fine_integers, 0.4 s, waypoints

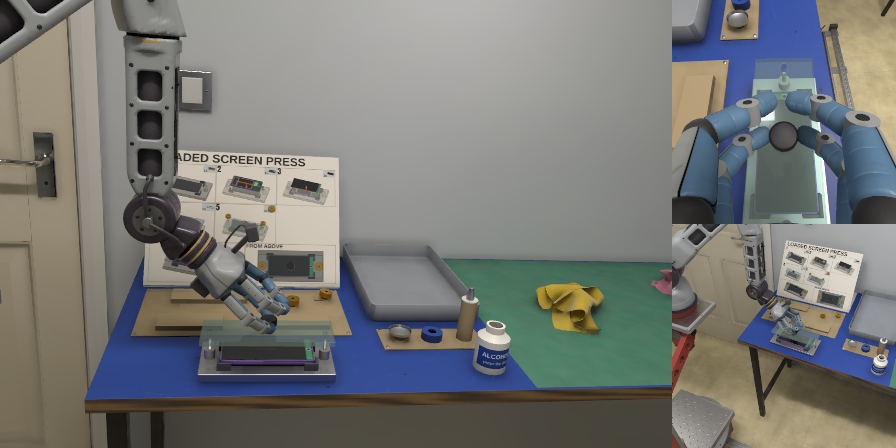R 387 -520 98, -2 -76 -65, -100 2 1, 6, tips 18 -13 144, 18 9 142, -18 18 146, -18 -20 146. Base. Camera -488 -453 540, 94 -17 -31, -15 -99 8
38693,-52006,9759,16904,-17214,7695,601,1842,-1265,14358,1842,936,14241,-1842,1849,14572,-1842,-1994,14576,0,0,0

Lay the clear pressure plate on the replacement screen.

38606,-52046,8749,16996,-17338,7635,528,1842,-1268,14353,1842,908,14228,-1842,681,14168,-1842,-916,14181,1,-7,0
